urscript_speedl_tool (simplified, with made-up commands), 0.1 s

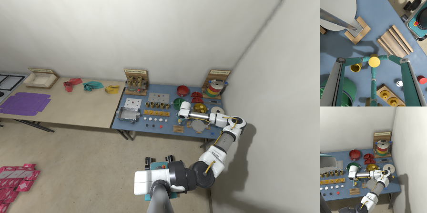R 212 1070 467, 0 100 1, -98 0 -19, 29, tips 0 -19 197, 20 11 198, -18 10 197. Base. Head -4 59. Camera 1101, 0 86 52, 100 0 0

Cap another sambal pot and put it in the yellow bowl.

speedl(in_tool([-0.006, -0.003, -0.108, 0.00, 0.00, 0.00]), a=5)
rq_move(213)
set_thumb([0.000, 0.000, 0.000])
set_index([0.000, 0.000, 0.000])
set_middle([0.000, 0.000, 0.000])
set_base([-0.004, 0.000, 0.00])
set_head([0.00, 0.00])
